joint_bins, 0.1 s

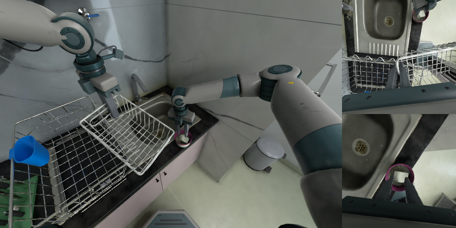R joints 90 19 -110 100 88 -77 107, 553 -66 934, -5 -11 -99, -43 -90 12, 36. L joints 137 42 -126 127 117 -71 35, 460 214 1195, 0 -1 -100, -58 -82 0, 5. Torso joints 803. Base. Head 0 46. Camera 137 1 1529, 69 0 -72, 0 -100 0

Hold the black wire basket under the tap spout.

134 136 128 133 130 129 119 71 121 126 129 120 127 129 131 0 128 128 128 128 128 128
